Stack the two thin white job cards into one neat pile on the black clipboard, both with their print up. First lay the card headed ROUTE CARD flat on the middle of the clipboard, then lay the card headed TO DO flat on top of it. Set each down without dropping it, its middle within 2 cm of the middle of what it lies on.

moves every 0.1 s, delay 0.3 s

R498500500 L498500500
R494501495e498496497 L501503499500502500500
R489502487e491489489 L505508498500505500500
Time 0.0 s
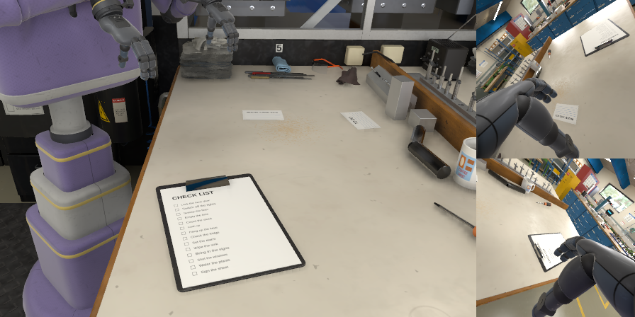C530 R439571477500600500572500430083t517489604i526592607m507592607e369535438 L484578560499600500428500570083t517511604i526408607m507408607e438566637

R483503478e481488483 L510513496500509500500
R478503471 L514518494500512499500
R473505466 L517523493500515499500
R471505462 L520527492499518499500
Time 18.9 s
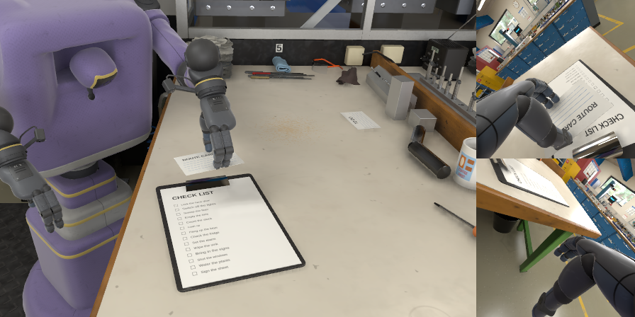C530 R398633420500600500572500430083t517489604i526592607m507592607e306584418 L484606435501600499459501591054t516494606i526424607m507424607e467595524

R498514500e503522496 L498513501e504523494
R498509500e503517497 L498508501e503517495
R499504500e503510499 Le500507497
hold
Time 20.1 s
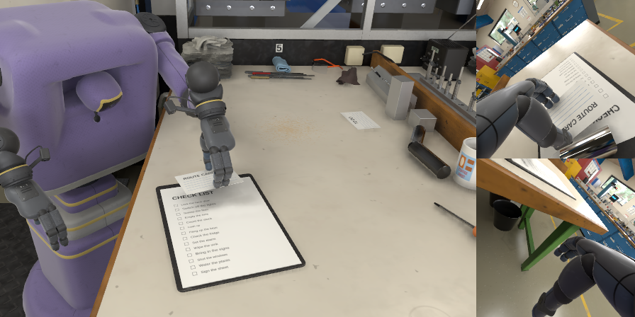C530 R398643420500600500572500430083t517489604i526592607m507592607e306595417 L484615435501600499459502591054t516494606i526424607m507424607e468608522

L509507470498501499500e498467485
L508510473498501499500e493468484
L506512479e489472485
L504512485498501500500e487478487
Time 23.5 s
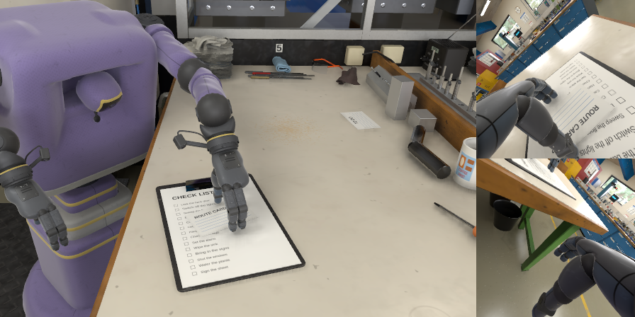C530 R398643420500600500572500430083t517489604i526592607m507592607e306595417 L492624415503600495461506592083t517511604i526409607m507409607e468586513

L498490502499500500500e501491500
L501482506499498500500e509486504
L506474512500496500500e515483508
L513474521500494500500e522487516
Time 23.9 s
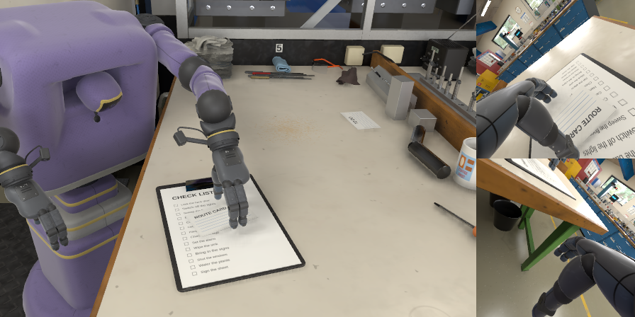C530 R398642420500600500572500430083t517489604i526592607m507592607e306595417 L491622415503600494461506592083t517512604i526408607m507408607e469585514

L520477530500491500500e527493523
L526487538500489501500e530500529
L529496541501488501500e528505532
L531500543501488500500e525510532
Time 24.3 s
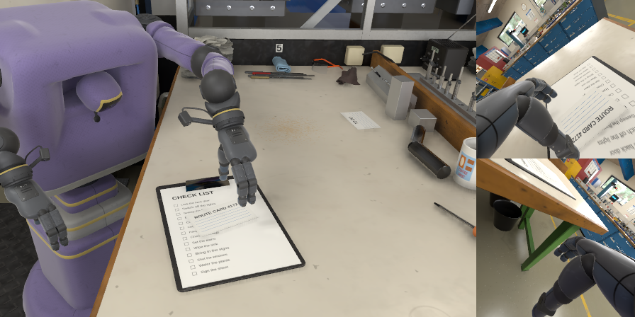C530 R398642420500600500572500430083t517489604i526592607m507592607e306595417 L496613421503600494454507589083t517512604i526408607m507408607e476580518

L530500544500488500500e523508533
L531500544500488501500e519506533
L531499543501487501500e515505531
L531500543501487500500e514504530
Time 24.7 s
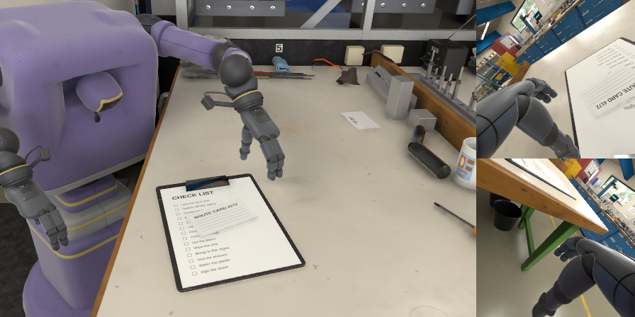C530 R398643420500600500572500430083t517489604i526592607m507592607e306595417 L511611441504600495437506578083t517512604i526408607m507408607e492582537

L531500543500488500500e513502531
L531499543500488500500
L531499543501488500500
L531500543501488501500
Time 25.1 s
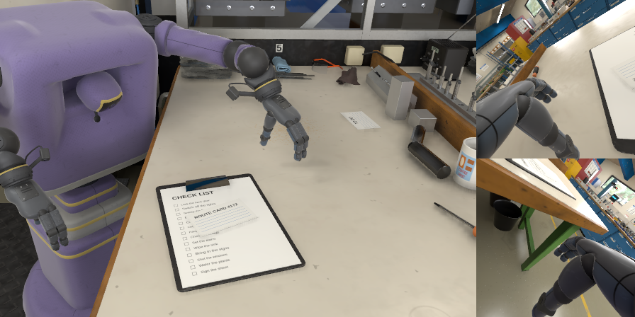C530 R398643420500600501572500430083t517489604i526592607m507592607e306595417 L524611458504600496425505566083t517512604i526408607m507408607e497583548

L531500543500487501500
L531499543500487500500
L531499543501488500500e503497524
L531499544501488500500e502496523
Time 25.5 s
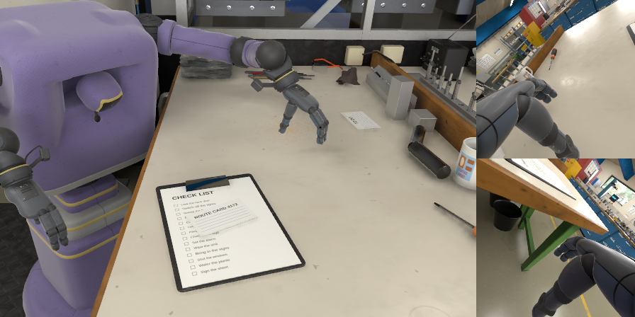C530 R398643420500600500572500430083t517489604i526592607m507592607e306595417 L540611479503600497413504549083t517512604i526408607m507408607e502584565

L531499543500487500500e501497521
L531500543500487500500
L531500543500488500500
L531499544500488501500
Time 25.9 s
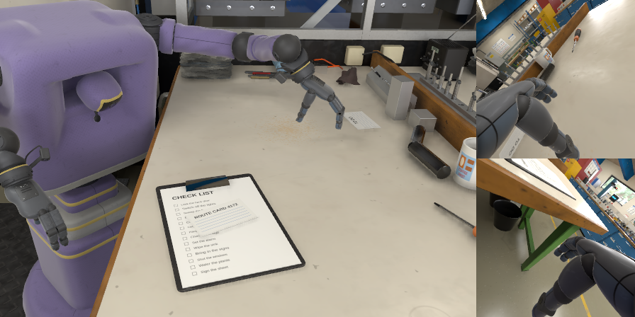C530 R398642420500600500572500430083t517489604i526592607m507592607e306595417 L554611497503600498405504532083t517512604i526408607m507408607e503582577

L530499543501487501500
L530499543501487500500
L531500543500487500500
L530502543500488500500
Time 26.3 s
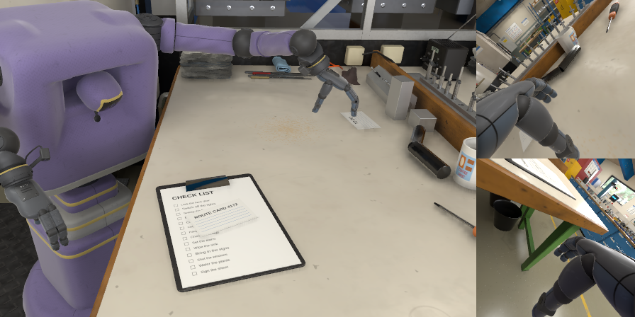C530 R398643420500600500572500430083t517489604i526592607m507592607e306595417 L566611514502600498401503516083t517512604i526408607m507408607e503582583

L529505541500489500500e501496499
L525511535500491500500
L519517528500492499500
L513519520501495499500
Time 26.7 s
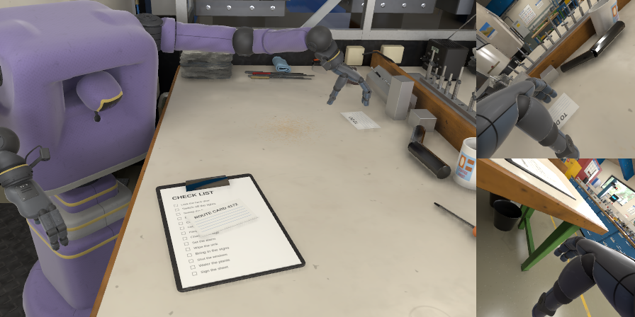C530 R398643420500600500572500430083t517489604i526592607m507592607e306595417 L580611532502600499400502498083t517512604i526408607m507408607e503581587

L509516514501497500500
L503508507500498500500
hold
L498499501
